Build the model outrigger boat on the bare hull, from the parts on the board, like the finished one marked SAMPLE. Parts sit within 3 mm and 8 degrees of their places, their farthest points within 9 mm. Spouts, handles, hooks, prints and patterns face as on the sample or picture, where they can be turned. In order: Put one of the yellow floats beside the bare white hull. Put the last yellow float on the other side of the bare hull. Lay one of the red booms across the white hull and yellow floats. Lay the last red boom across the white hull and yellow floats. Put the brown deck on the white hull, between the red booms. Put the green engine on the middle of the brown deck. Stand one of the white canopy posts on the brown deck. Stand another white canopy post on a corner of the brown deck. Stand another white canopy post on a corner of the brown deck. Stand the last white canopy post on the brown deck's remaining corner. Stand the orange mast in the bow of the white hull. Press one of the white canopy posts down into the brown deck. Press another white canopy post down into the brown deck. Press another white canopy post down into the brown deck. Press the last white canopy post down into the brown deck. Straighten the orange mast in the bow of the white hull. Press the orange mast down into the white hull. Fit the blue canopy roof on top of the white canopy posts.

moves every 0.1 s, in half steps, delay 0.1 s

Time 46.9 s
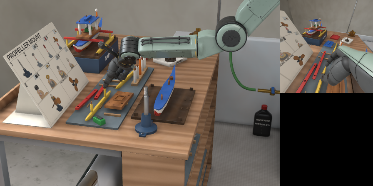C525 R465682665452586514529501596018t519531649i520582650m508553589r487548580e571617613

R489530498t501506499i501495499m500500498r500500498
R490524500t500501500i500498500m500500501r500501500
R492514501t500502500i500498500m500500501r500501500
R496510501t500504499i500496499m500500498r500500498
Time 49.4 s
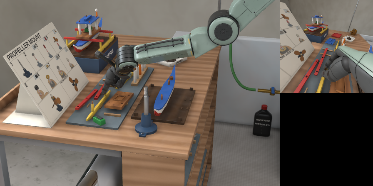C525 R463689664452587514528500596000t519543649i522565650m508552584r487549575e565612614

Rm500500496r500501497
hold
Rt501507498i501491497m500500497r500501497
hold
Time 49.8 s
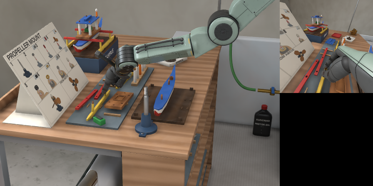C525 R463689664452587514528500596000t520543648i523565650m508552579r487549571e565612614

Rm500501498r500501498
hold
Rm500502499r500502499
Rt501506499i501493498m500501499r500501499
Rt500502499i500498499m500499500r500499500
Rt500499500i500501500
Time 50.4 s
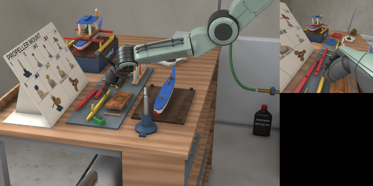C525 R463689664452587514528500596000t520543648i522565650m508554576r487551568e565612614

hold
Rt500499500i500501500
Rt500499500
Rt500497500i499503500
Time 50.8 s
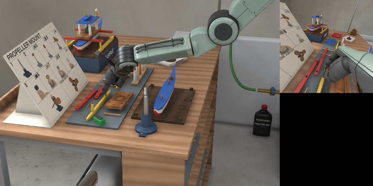C525 R463689664452587514528500596000t519541648i522567650m508553577r487550568e565612614

Rt500493500i499509500m500500502r500499504
Ri499510500m500500505r500499506
Rr500499507
Rm500500508r500499507
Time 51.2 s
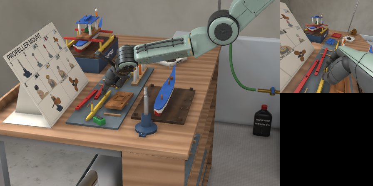C525 R463689664452587514528500596010t519535648i521576650m508552580r487549573e565612614

hold
Rm500500506r500500503
hold
Rm500500503r500500501
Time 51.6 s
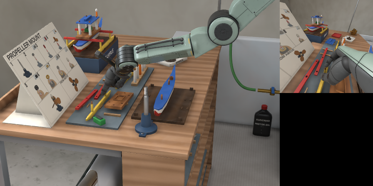C525 R463689664452587514528500596012t519534648i521578650m508552587r487548579e565612614

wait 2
R504500499
R506500499
hold
R500500500
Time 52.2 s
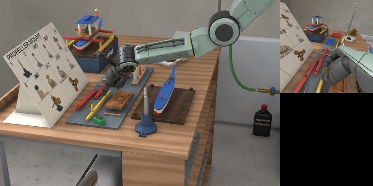C525 R463689664452587514528500596012t519534648i521578650m508552590r487548580e566613614

R498500500
hold
hold
hold
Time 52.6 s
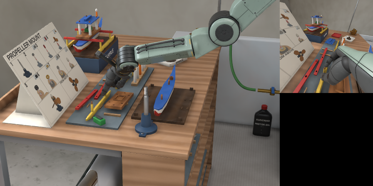C525 R463689664452587514528500596012t519534648i521578650m508552590r487548580e565613614

Rt500502501i500496500
Rt500503501i500495500
Rt500504500i500495500
Rt500505500i500494500
Rt500505500i500495500
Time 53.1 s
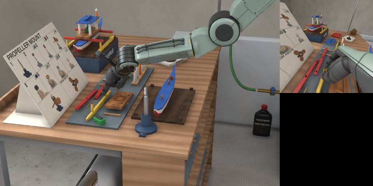C525 R463689664452587514528500596006t519537649i521573650m508552590r487548580e565612614

Rt500504500i501494500
Rt500505500i501494500
Rt500505500i501494500
Rt500502499i500497499
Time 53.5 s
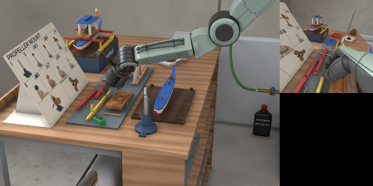C525 R463689664452587514528500596000t519542649i522567651m508552590r487548580e565612614

R500500500t501505498i501494497m500500498r500500499
Rt501509497i502491496m500499496r500500496
Rt501510497i502491497
Ri501490497m500500496r500500496
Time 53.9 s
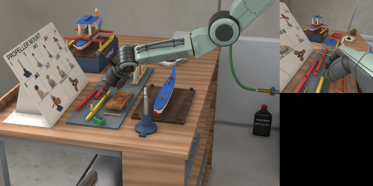C525 R463689664452587514528500596000t520543649i522566650m508552587r487548577e565613614

Rm500500496r500500497
R500498500m500500496r500500497
Rm500500496r500501497
hold
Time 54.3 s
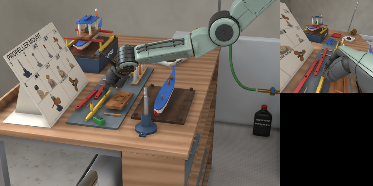C525 R463689664452587514528500596000t519543648i522566650m508552582r487548573e565612614

Rm500500496r500501497
hold
Rm500501497r500501497
hold
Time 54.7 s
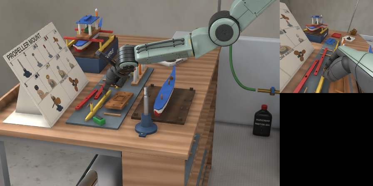C525 R463689664452587514528500596000t519543648i522566650m508552577r487550569e565613614

hold
R500476500t502513496i503486495m500501499r500502499
R502452500t502515495i503485494
R511438502t502516495i503485494
R522432508
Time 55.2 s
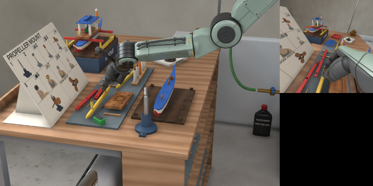C525 R463684664452587514528500596000t519543648i523565650m508553576r487552567e568615613

R543446514498502500500
R567466522
R584482527498504500500
R596492533496504503500
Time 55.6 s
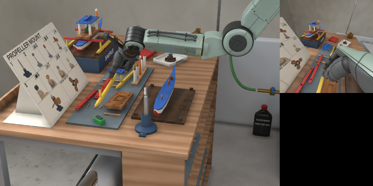C525 R472672667452587514528501596000t519543648i523565650m508554576r487552567e579623613

R604500534498504502500
R606504535498504500500
R595518531498504500500
R574544525498504500500
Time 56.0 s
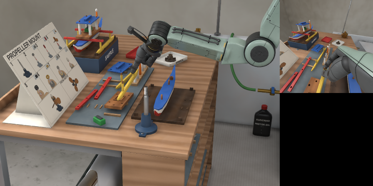C525 R495671674452587513531503595000t519543648i523565650m508554576r487552567e599631613

R550558515t503516495
R521552506
R504538501
R498522500
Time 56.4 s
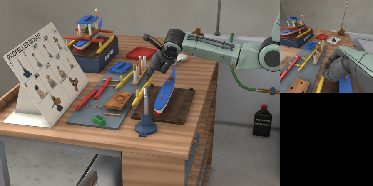C525 R506682678452587513533504594000t519543648i523565650m508554576r487552567e609634612

R500510500
hold
hold
hold
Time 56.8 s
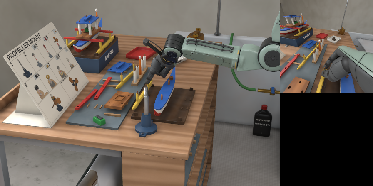C525 R506685678452587513533504594000t519543648i523565650m508554576r487552567e608634612

Rt504516495
hold
hold
R498500502504498501500
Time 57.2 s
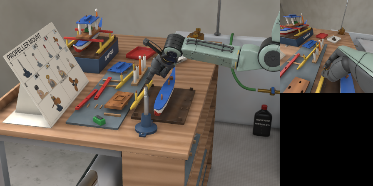C525 R506685678452587513533504594000t520543649i524565650m508554576r487552567e608634612

R498500502510496500500
R498500500514496499500
R496500501514496501500
R498500500513496502500
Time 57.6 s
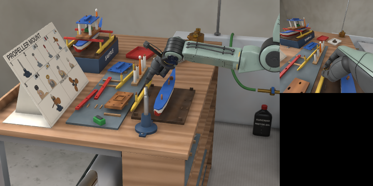C525 R505684679451585519530496595000t520543649i524565650m508554576r487552567e609635611

R498500500509496502500
R500500502504498501500
R500502502502500502500
R500500500502500500500
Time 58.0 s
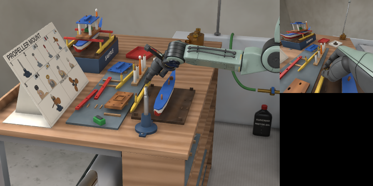C525 R505684679450583522528491596000t520543649i523565650m508554576r487552567e610635610

R500500500
hold
hold
hold
R500502502495496497500
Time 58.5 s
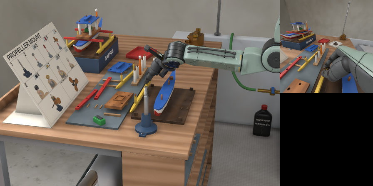C525 R505685679450583523528491595000t520543649i523565650m508554576r487552567e610635610

R499506504491492494500
R497506505489492494500
R499508504489492494500
R501510504491494496500
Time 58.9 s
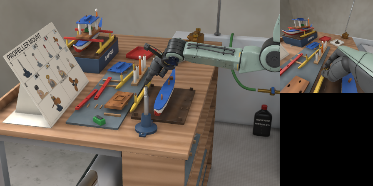C525 R505686680452587515523496597000t521543649i523565650m508554576r487552567e610635611

R500510502
R500508502498500500500
R501506504
R503506504502500500500
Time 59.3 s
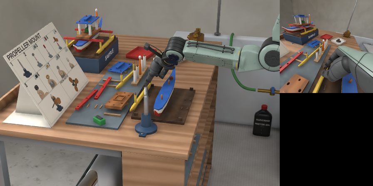C525 R505688680453588511521499598000t521543649i524565650m508554576r487552567e609634612

R503508504504500499500
R500508502506500499500
R502510500506500497500
R502510500504502497500
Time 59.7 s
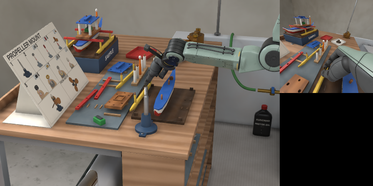C525 R505688680453587514521496598000t522543649i524565650m508554576r487552567e609634612

R502510500
R502510500502500498500
hold
hold
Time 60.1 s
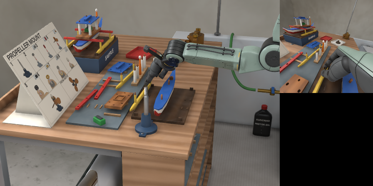C525 R505688680454587515521494598000t522543649i524565650m508554576r487552567e609634612

R500502500
R500494500
R500492500
R500490500
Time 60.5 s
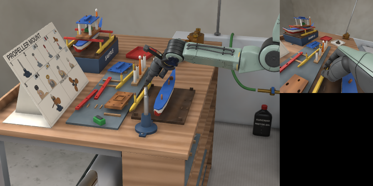C525 R505687680454588515521494598000t521543649i524565650m508554576r487552567e609635612

hold
hold
hold
hold
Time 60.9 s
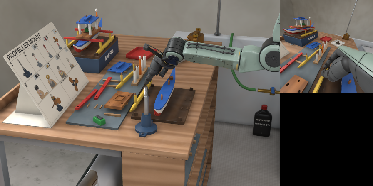C525 R505686680454588515521494598000t521543649i524565650m508554576r487552567e609634612

hold
hold
R500500502506500499500
R500502502512498500500
R500502500514498499500
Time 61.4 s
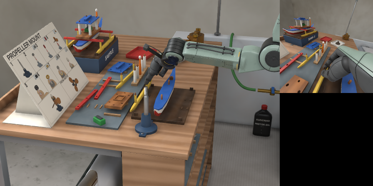C525 R505686680455587517521492597000t521543649i524565650m508554576r487552567e609634611

R500502500514498499500
R500504500516498497500
R500504502516498497500
R500502502516498499500
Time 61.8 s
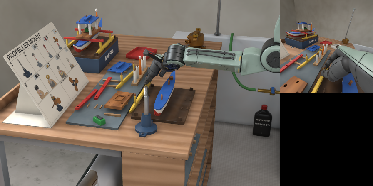C525 R505686681455586525520483597000t522543649i523565650m508554576r487552567e610635610

R500502502514498499500
R500504500512500500500
R498502500510500500500
R498500500506498499500
